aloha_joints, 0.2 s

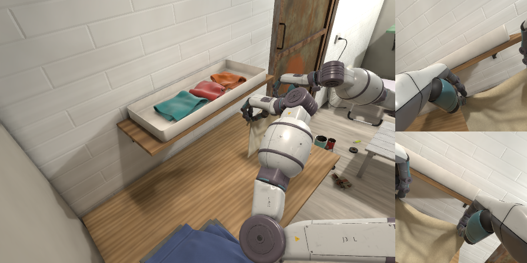R joints 94 29 -51 110 28 -76 51, 837 9 279, 38 18 -91, 90 17 41, 0, tips 20 55 150, 28 65 154, 6 67 152. L joints 91 47 -47 122 22 -93 68, 791 219 282, 42 3 -91, -86 -30 -41, 0, tips 24 -51 151, 34 -70 155, 7 -66 152. Torso joints 375. Base. Camera 216 791 844, 70 -36 -61, -53 -84 -11
[1.583, 0.818, -0.821, 2.130, 0.379, -1.631, 1.180, 0.00, 0.024, -0.051, 0.151, 0.034, -0.070, 0.155, 0.007, -0.066, 0.152, 1.643, 0.504, -0.887, 1.917, 0.496, -1.335, 0.882, 0.00, 0.020, 0.055, 0.150, 0.028, 0.065, 0.154, 0.006, 0.067, 0.152, 0.375, 0.000, 0.000, 0.000]

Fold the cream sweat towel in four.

[1.583, 0.818, -0.821, 2.130, 0.379, -1.631, 1.180, 0.00, 0.025, -0.079, 0.139, 0.029, -0.049, 0.145, 0.007, -0.060, 0.149, 1.643, 0.505, -0.887, 1.917, 0.495, -1.334, 0.881, 0.00, 0.025, 0.079, 0.139, 0.029, 0.046, 0.145, 0.007, 0.060, 0.149, 0.375, 0.000, 0.000, 0.000]
